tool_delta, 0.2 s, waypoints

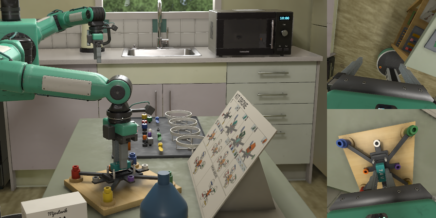R -124 469 1268, -1 100 0, 59 0 -81, 22. L -318 317 2281, 0 100 0, 25 0 -97, 110. Base. Camera 1341, 0 24 97, 100 1 0

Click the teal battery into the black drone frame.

R501500508500501501490 L500500500500500500500 B500500500
